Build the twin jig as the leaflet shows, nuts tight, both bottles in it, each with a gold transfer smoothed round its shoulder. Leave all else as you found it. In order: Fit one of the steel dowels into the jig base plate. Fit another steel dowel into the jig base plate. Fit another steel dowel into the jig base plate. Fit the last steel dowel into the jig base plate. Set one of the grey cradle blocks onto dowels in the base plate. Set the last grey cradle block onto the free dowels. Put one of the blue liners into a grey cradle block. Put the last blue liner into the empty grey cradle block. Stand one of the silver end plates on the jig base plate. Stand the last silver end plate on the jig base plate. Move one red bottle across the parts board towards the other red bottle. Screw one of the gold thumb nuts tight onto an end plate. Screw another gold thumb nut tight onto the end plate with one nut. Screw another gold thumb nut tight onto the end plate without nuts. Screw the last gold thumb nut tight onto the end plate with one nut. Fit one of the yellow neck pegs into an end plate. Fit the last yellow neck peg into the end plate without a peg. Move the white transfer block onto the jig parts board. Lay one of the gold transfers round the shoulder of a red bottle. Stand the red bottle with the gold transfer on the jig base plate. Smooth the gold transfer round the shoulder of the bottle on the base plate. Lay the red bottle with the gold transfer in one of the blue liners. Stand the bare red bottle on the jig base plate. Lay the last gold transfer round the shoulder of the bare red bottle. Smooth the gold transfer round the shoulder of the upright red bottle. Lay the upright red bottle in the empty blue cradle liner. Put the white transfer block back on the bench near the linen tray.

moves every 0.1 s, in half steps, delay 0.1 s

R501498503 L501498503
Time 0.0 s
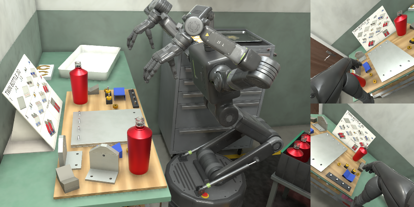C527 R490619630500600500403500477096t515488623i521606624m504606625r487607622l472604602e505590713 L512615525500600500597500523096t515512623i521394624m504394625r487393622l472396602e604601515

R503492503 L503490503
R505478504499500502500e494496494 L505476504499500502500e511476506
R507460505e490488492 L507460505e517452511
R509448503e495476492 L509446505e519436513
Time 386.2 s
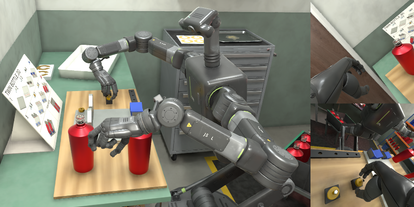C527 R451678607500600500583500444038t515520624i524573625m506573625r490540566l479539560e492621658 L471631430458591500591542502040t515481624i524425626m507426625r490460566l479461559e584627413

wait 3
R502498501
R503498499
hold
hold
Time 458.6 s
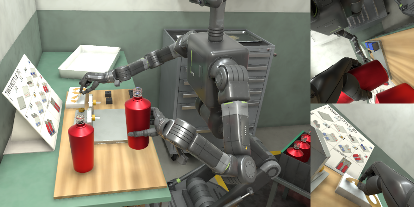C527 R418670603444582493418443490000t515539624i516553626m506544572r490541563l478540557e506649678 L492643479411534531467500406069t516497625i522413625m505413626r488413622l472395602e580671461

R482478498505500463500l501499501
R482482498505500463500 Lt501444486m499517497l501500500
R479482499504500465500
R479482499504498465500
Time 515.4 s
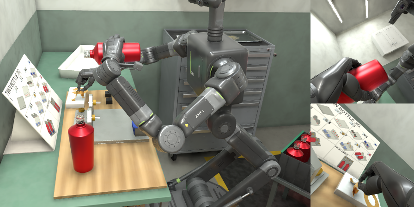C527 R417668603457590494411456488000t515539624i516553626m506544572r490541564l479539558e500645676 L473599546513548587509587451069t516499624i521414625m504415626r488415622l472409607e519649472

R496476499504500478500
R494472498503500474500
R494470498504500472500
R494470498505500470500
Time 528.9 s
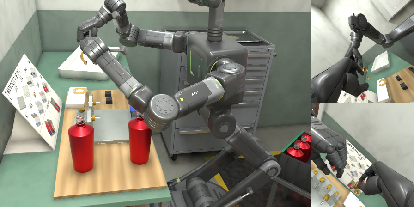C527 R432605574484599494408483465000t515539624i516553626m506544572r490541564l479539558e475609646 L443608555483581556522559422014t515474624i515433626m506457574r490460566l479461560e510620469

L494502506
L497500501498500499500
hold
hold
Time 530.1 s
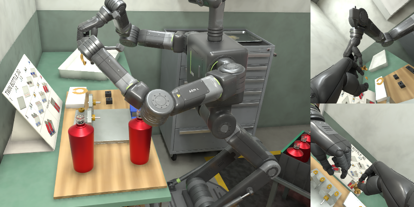C527 R432605573484599494408483465000t515539624i516553626m506544572r490541564l479539558e475610646 L442609556484582555522557421014t515474624i515433626m506457574r490460566l479461560e509619471

R501498498492502497500 L503496497506488489500t501494499i501506499
R500496500491502497500 L505496493508484484500t502478493i503522493m500500498r500500498l500500498
R500494500489502496500 L503496491511478481500t500497499i500504499m500499500r500500499l501500500
R501496498487504495500 L501496492512476479500t502484494i503515494m500500498r500500498l501500499
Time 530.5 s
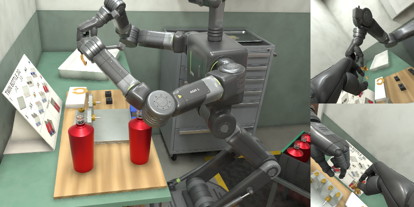C527 R432605573486598489407483467000t515539624i516553626m506544572r490541564l479539558e475611647 L442608555486581557535558426000t516461621i517447622m506457573r490460565l478461559e511619468

R501498498485504495500 L501496492513474477500t499509503i498490503m500500501r500500501l500500501
R500496500484504492500 L503496492515474478500
R500496500482504491500 L503496491515474478500l500500501
R501496498480504491500 L503496491513474477500
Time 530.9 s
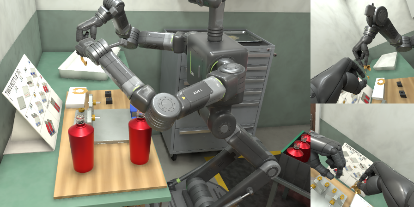C527 R431604572491597478405485472000t515539624i516553626m506544572r490541564l479539558e475614648 L442608553488577563557557441004t515467624i516439625m506456574r490460566l478461560e515619463

R501496498479504492500 L502494490512474479500
R501496498477504492500 L503496492512474479500e516476478
R499496497476506489500 L503496492513474477500e516474480
R498496499476506489500 L503496491513476477500e514476484
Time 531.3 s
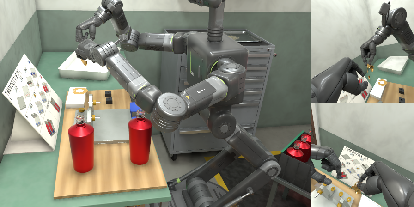C527 R431604571496593463404487477000t515539624i516553626m506544572r490541564l479539558e476618649 L442608551488573567576551459007t515469624i515438625m506456574r490460566l479461560e518614458

R500496500476504489500 L503496491513476477500
R501498498476504489500 L503496492513474477500
R499498497476506489500 L503496492513474477500
R499498497478506490500 L503494492515474478500
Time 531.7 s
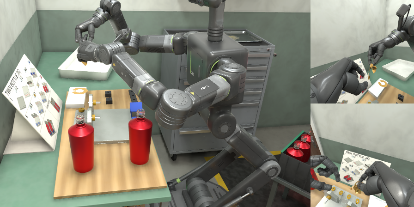C527 R431603570502585448402491483000t515539624i516553626m506544572r490541564l479539558e477622650 L442607550487568572589540478007t515469624i515438625m506456574r490460566l479461560e521610455

R501498498480504491500 L502496494513474475500
R501498498481504493500 L500496500513474477500
R501498498483504494500 L499496508513474477500
R500498500486504493500 L498496516513474477500
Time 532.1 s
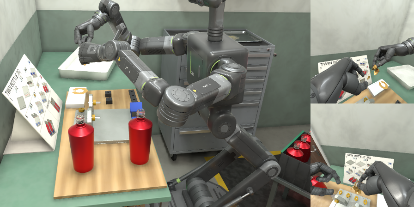C527 R431603569505576436401495487000t515539624i516553626m506544572r490541564l479539558e478627650 L441606549484564576597525499007t515469624i515438625m506456574r490460566l479461560e521607455

R501498498486504493500 L497496520513474477500
R501498498487502495500 L496496522513476477500
R503498499491502497500 L497496520512476479500e479486522
R503496499492502497500e502502507 L498496516510482484500e485486518
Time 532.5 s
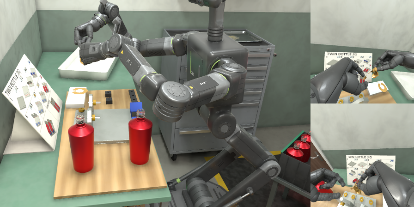C527 R430603569507570429401499490000t515539624i516553626m506544572r490541564l479539558e479630651 L440606553481559578598508519007t515469624i515438625m506456574r490460566l479461560e517605460

L500496511506488489500
R503496499496500499500 L501496504502494494500
L503498503
hold
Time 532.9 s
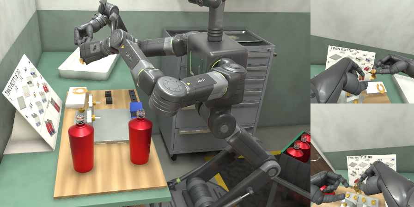C527 R430603569507567426400500490000t515539624i516553626m506544572r490541564l479539558e479630652 L440605555478558579596500527007t515469624i515438625m506456574r490460566l479461560e515603461

L502498501500500500500
hold
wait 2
L501506509t500498500i500501500
L498514518i500502500m500500498r500500498l500500498
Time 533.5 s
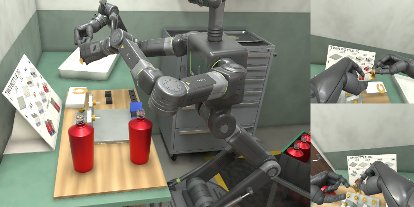C527 R430603568507567426400500490000t515539624i516553626m506544572r490541564l479539558e479630652 L439606556478558579596500527007t515469624i515438625m506456574r490460566l479461560e515604462

L494516521t500499500i500501500m499500500r500500499l501500500
L495514519t500498500i500502500m500500499r500500499l500500499
R502498501 L495510519t500499500i500501500m500500501r500500501l500500501
L496506518t500500501i500499500
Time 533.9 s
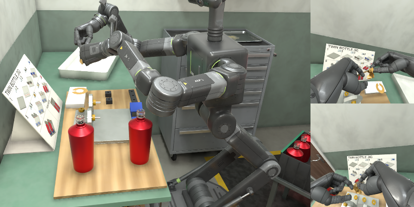C527 R430603568507567426400500490000t515539624i516553626m506544572r490541564l479539558e479630652 L438609560478558579596500527004t515467624i516440625m506456573r490460565l479461559e512605465

L496504516t500501500
L497502514
L499500508
hold
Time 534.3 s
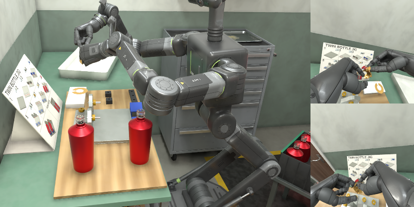C527 R430603569507567426400500490000t515539624i516553626m506544572r490541564l479539558e479630652 L437610563478558579596500527005t515468624i516439625m506456574r490460566l478461560e510606467

hold
hold
hold
hold
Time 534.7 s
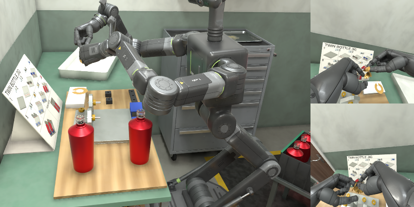C527 R430603569507567426400500490000t515539624i516553626m506544572r490541564l479539558e479630652 L437610564478558579596500527005t515468624i516439625m506456574r490460566l478461560e510606467

hold
hold
hold
hold
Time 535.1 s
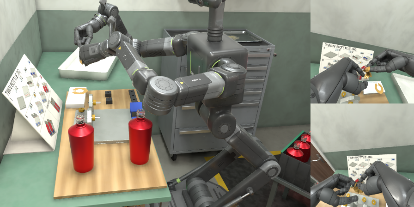C527 R430603569507567426400500490000t515539624i516553626m506544572r490541564l479539558e479630652 L437610564478558579596500527005t515468624i516439625m506456574r490460566l478461560e510606467

hold
L501498504
L499500508
L498500510
L497500508
